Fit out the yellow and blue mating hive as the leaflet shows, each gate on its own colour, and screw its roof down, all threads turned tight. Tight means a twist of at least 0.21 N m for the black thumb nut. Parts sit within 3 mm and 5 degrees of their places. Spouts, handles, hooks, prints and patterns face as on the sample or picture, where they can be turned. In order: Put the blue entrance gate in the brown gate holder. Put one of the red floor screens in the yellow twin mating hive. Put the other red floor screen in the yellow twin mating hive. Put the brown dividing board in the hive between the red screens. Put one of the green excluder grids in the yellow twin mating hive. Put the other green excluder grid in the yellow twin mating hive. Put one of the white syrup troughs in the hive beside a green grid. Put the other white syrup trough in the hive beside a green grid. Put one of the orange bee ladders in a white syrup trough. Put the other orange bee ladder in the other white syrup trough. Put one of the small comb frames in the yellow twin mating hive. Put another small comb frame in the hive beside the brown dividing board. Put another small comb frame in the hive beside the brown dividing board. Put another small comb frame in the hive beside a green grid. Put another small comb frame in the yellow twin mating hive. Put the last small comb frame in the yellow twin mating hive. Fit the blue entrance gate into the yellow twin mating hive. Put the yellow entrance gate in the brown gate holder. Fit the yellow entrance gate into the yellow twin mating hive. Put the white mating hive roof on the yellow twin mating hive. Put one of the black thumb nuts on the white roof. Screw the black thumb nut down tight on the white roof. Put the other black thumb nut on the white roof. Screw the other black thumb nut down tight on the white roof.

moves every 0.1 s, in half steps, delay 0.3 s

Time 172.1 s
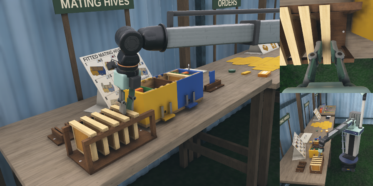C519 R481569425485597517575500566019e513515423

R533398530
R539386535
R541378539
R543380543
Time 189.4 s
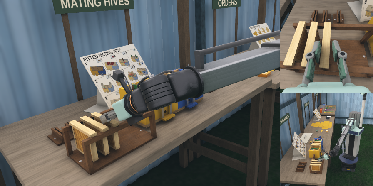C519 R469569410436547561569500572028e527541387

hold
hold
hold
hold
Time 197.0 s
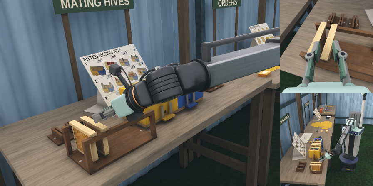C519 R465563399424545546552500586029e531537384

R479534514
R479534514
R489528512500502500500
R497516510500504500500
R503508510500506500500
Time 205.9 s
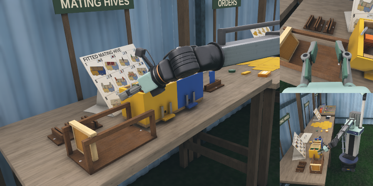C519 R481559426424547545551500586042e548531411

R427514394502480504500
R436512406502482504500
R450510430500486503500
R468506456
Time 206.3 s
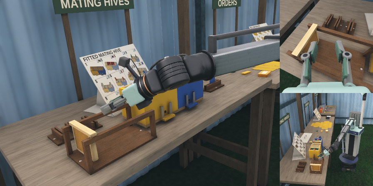C519 R469561408419546536540500592042e538535398

R484504478500494500500
hold
hold
hold
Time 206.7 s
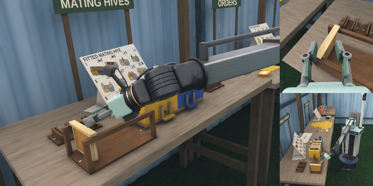C519 R460563394415544529533500595042e530537389

R489510504
R480520507
R473530509
R474534511
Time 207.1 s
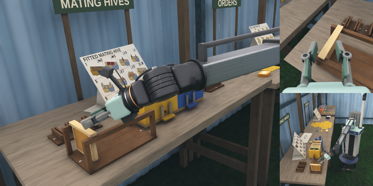C519 R459563393415544528531500595042e530537389

R484526511
R494518511500504500500
R504508511500506500500
R510504510500510500500
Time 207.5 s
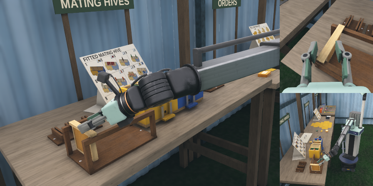C519 R455567394415544528531500595042e526541390

R513502510500512500500
R514502511500512500500
R513502512500512500500
R513502512500512500500
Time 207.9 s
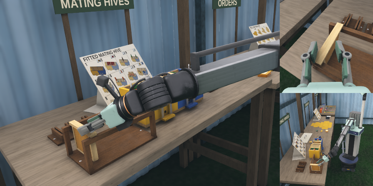C519 R455570396416544530534500594042e526543390

R513500512500512500500
R513500510500512500500
R513502510500512500500
R513502510500512500500
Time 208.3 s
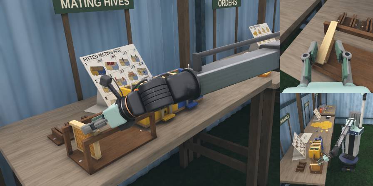C519 R457570398418544536540500592042e526543389

R513502510500512500500
R510500510502510501500
R508500506
hold
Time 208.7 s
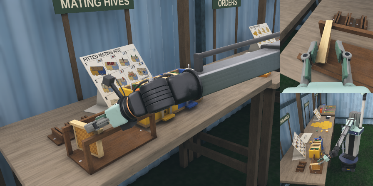C519 R459570400420544542546500589042e527543387

R502500501
R500500500500500500460
R500500500500500500460
R500500500500500500460
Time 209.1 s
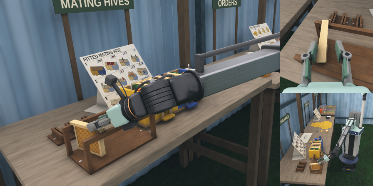C519 R461570401422543545550500586042e528544387

R500500500500500500464
hold
hold
hold
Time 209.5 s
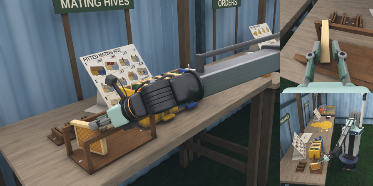C519 R461570401422543545550500586020e528544387

hold
R506490502500502500500
R514476508498504499500
R531458521498510499500
R549442537498514499500
R567430554498520499500
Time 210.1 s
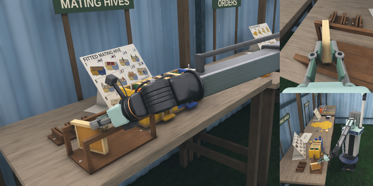C519 R461569401422543546551500586019e528544387

R577422564498524499500
R582418570500526500500
R586414572500528500500
R586414572502528501500
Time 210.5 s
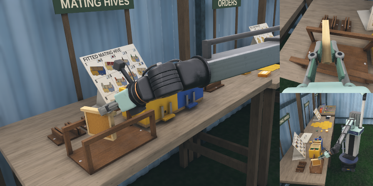C519 R471558409428545553559500581019e535532390

R584414574502528501500
R582416577502522501500
R580416580502516501500
R578424586502510501500
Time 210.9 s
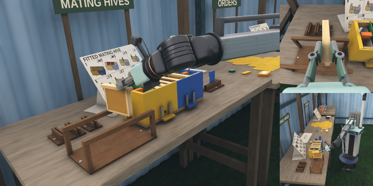C519 R484546420435545562570501572019e542523395

R575438592
R575464600
R577488606
R578504612
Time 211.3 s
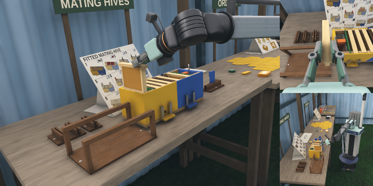C519 R497532433441544568576501565019e552511404

R580514613
R580516613
R580516613
R578516612
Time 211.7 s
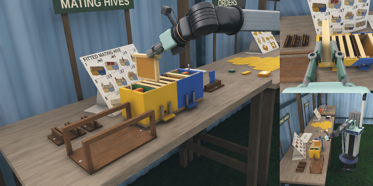C519 R510530451441544568576501565019e564508420

R577516614
R577516611
R573514606
R560512586
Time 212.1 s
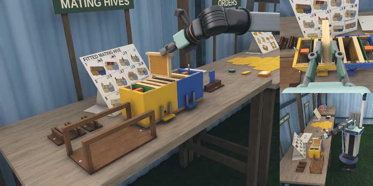C519 R524533473441544568576501565019e581511442

R544508561
R525504534
hold
R502500504
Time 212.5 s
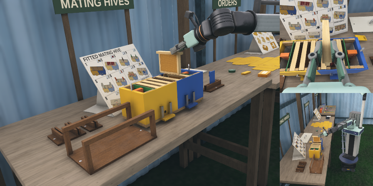C519 R534535487441544568576501565019e591513453

hold
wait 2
R500512500
R500526500
R500546500
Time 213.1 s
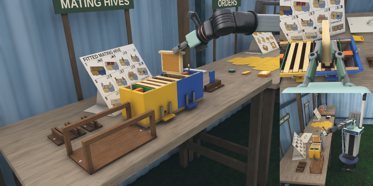C519 R536535490441544568576501565019e594513457

R500558500
R500564500
R500566500
R500566500
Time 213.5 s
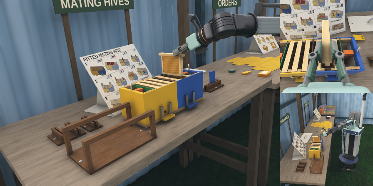C519 R536540490441543568576501565019e594519457

R500566500
R500562500
R500556500
R500544500
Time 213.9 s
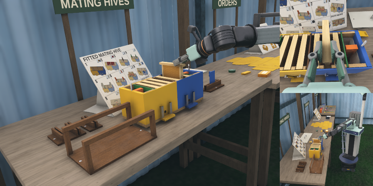C519 R536550490441543569576501565019e594526457

R500532500
R500524500
R501520498
hold
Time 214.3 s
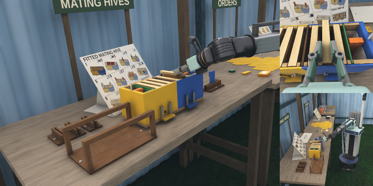C519 R536559490441543568576501565019e594534457

hold
hold
R500500500500500500510
R500500500500500500505
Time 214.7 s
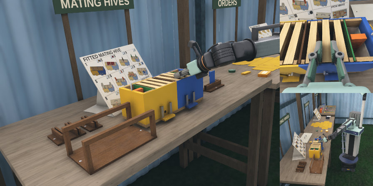C519 R536563490441543568576501565019e594537457

hold
hold
R500498500
R500482500
R500466503
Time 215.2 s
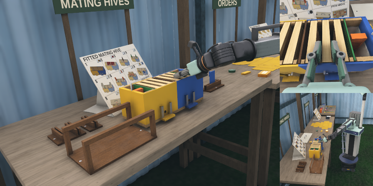C519 R536563490441544568576500565024e594537457

R510450513495500496500
R522444527490500490506
R541454551480500483500
R557468571472500474500
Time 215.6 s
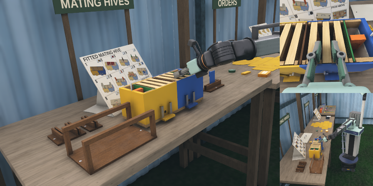C519 R536560490441544568576501565024e594533458

R570480583466500469500
R575484590464500468500
R578488592461498468500
R578490592461498468500
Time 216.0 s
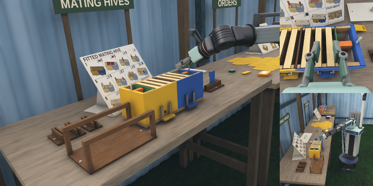C519 R542553497446554564576500565030e597523465

R578500592461498468500
R578512592463500467500
R578530592463500467500
R578542592463500467500
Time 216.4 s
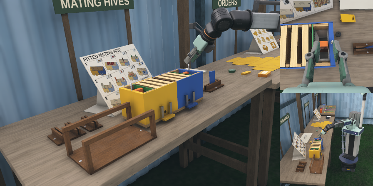C519 R554551512458576549576500565030e603511485

R578550592463500467500
R578554592463500467500
R577554591463500467500
R573550586463498469500
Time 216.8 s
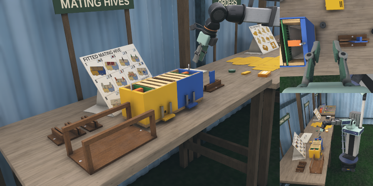C519 R567554528473591531575500566030e607507507

R560542570471498475500
R546530552479500481500
R525516529488500489500
hold
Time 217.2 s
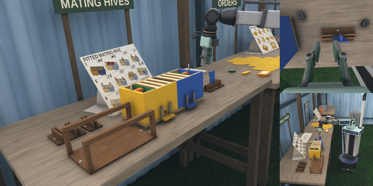C519 R580563543491599510575500566030e609510530

hold
hold
R502518501
R502534501
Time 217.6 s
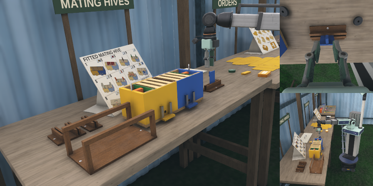C519 R586567550499600500575500566030e610513541

R502550501
R499554502
R499550502
R500540500
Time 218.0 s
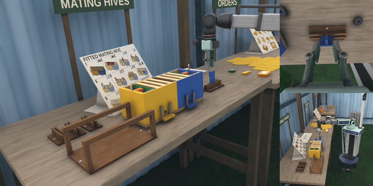C519 R586569550500600500575500566030e610515541

R500524500
hold
R500504500
R500500500500500500470
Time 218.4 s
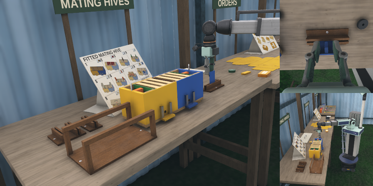C519 R586578550500600500575500566030e610522541

R500500500
hold
hold
hold
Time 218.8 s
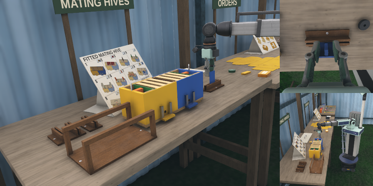C519 R586579550500600500575500566030e610524541

hold
hold
hold
R500484500
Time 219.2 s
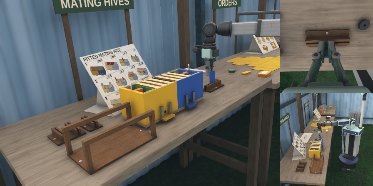C519 R586579550500600500575500566007e610524541

R500464500500502500500
R498436496500506500500
R497418490500512500500
R491420478500526500500
R485436466500542500500
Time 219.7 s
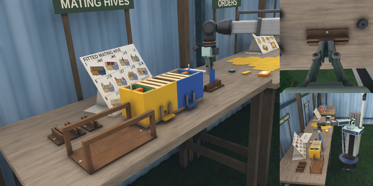C519 R586576550500600500575500566007e610522541

R478452453498558499500
R472458444498568499500
R472460441498574499500
R472460438500576500500
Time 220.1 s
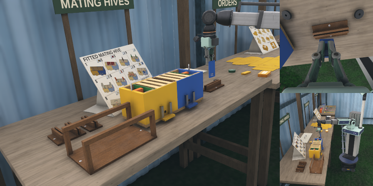C519 R585564546500600500585500553007e609511539

R472460438500578500500
R472460438500578500500
R472460438498578499500
R472460438498578499500
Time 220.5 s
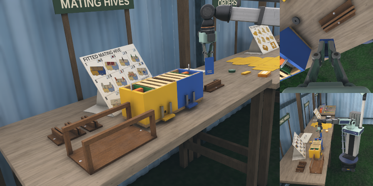C519 R580557536500600500599500513007e604505531

R472460438498578499500
R472460438500578500500
R472462438500578500500
R472462438500576500500
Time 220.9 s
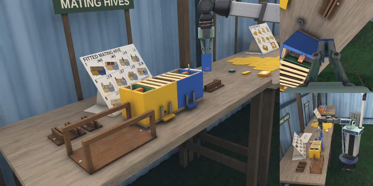C519 R575550526501600500595499469007e600499522

R472466438498576499500
R472474438498576499500
R473486439498578499500
R473494439500578500500
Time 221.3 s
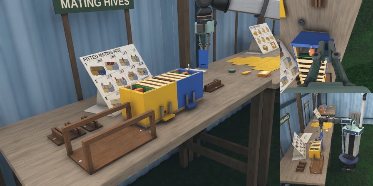C519 R571543516500600500572500431007e595493513

R473498439500578500500
R472500438500578500500
R472500438498578499500
R472500438498576499500
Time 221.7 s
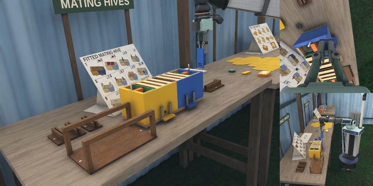C519 R565541504501600499530499405007e589490503

R472500438498576499500
R472500438501576498500
R474502445501570498500
R477506450500564500500
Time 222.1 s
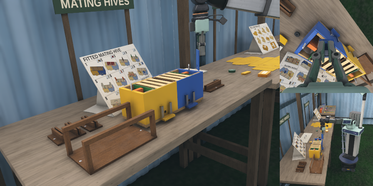C519 R561541495501600499492499400007e586490496

R480528457500556500500
R482552461500550500500
R482578461498548499500
R481588463498548499500
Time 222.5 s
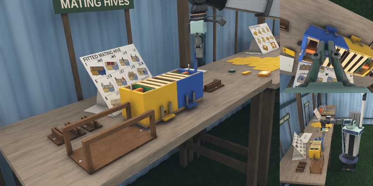C519 R557542485501600499450499413007e581491487

R482574474500540500500
R483552490500526500500
R480528510
R476514522500504500500
